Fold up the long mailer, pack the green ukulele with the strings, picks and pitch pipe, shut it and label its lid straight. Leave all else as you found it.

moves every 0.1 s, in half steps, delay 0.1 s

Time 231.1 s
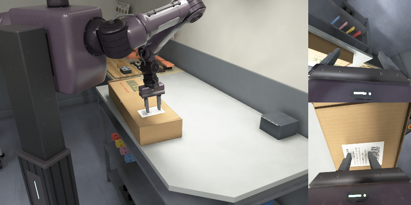C525 R495652550506600501407506465047e529531509 L383634609525588539416500554110e304537556

R502508498500500502500
R502508498497500508500e512518488
R502506498497502508500
hold
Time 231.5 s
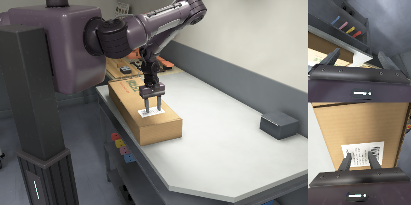C525 R495651550501600500406501465047e531533507 L383634609525588539416500554110e304537556

R497500496500500500500e504510497
R493488493501500496500e507514493
R480486489503500493500e506518497
R463496483503500493500e501524508
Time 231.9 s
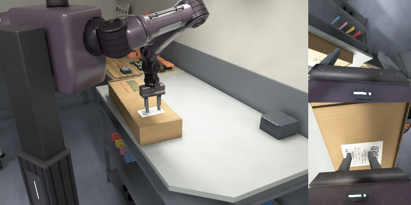C525 R494650549503600501406503465047e532536506 L384634610525588539416500554110e304537556

R465508483501500496500e494526517
R485516492e496520513
R498516498
hold
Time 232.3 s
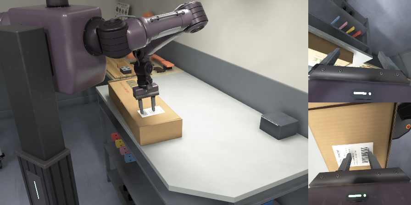C525 R488652547506600501406506465047e532540508 L383634609525588539416500554110e304537556

R502508498498500502500
R502508498497500508500
R502506498497500508500
hold
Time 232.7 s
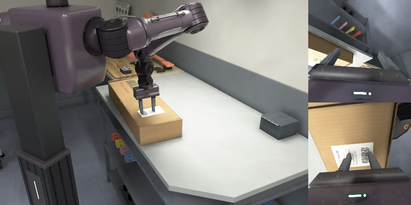C525 R488652547502600500406502465047e533540506 L383634609525588539416500554110e304537556

hold
R502504498
R503478493
R504446487500502502540
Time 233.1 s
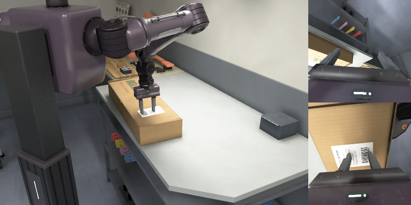C525 R489650547501600499406501465047e533539506 L384634609525588539416500554110e304537556

R505416463500510502540
R506400432500518502540e519444420
R509396420500522500540
R509404424500520500540
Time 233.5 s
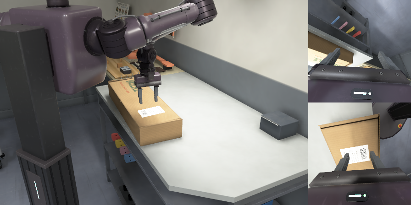C525 R490629535501600500403501476074e538528489 L384634609525588539416500555110e304537556

R505442453500512500536
R504484483498504500500
hold
hold
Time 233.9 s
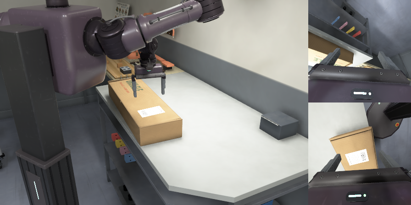C525 R491622529500600500402500482110e539526480 L384634609525588539416500554110e304537556

hold
hold
R499498494
R499498494
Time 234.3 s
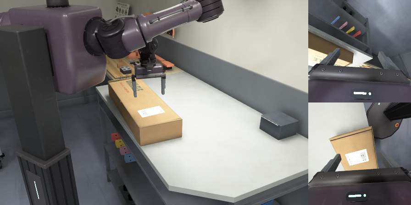C525 R491622529500600500402500482110e539526480 L384634609525588539416500554110e304537556

hold
hold
hold
hold
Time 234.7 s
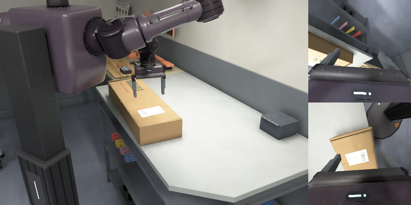C525 R491622529500600500402500482110e539526480 L384634609525588539416500554110e304537556

hold
hold
hold
hold
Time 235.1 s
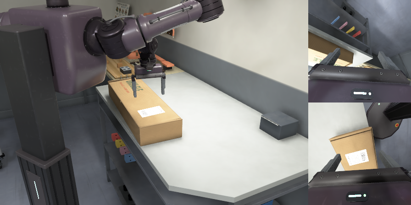C525 R491622529500600500402500482110e539526480 L384634609525588539416500554110e304537556

hold
hold
hold
hold
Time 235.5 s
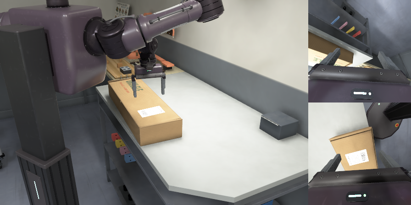C525 R491622529500600500402500482110e539526480 L384634609525588539416500554110e304537556

done
